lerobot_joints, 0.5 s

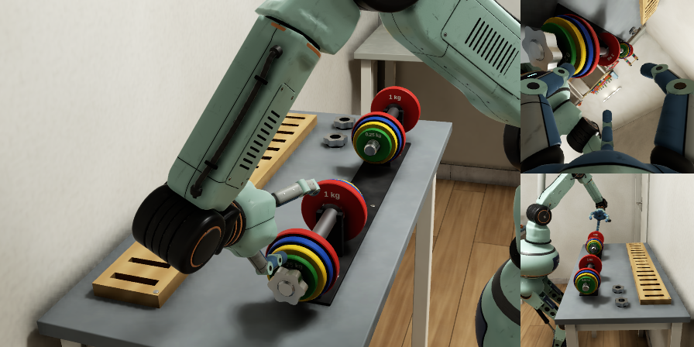R joints -45 35 99 -41 101 148, 323 142 179, -7 -92 -40, 16 -40 90, 104, tips 0 -60 147, 52 30 146, -52 30 146. Torso joints 245. Base. Camera 1 927 635, 36 -83 -42, -93 -37 -6
{"j1.pos": -45.4, "j2.pos": 35.2, "j3.pos": 98.7, "j4.pos": -40.7, "j5.pos": 101.1, "j6.pos": 148.1, "grip.pos": 73, "thumb_x.pos": 0.0, "thumb_y.pos": -59.7, "thumb_z.pos": 147.0, "index_x.pos": 52.3, "index_y.pos": 30.3, "index_z.pos": 146.4, "middle_x.pos": -52.3, "middle_y.pos": 30.1, "middle_z.pos": 146.4, "t1.pos": 244.6, "forward.pos": 0.0, "left.pos": 0.0, "turn_left.pos": 0.0}

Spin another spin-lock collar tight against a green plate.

{"j1.pos": -47.0, "j2.pos": 35.6, "j3.pos": 102.4, "j4.pos": -38.9, "j5.pos": 98.8, "j6.pos": 151.4, "grip.pos": 74, "thumb_x.pos": 0.0, "thumb_y.pos": -59.6, "thumb_z.pos": 146.9, "index_x.pos": 52.4, "index_y.pos": 30.5, "index_z.pos": 146.1, "middle_x.pos": -52.5, "middle_y.pos": 30.3, "middle_z.pos": 146.4, "t1.pos": 244.6, "forward.pos": -0.1, "left.pos": 0.0, "turn_left.pos": 0.0}
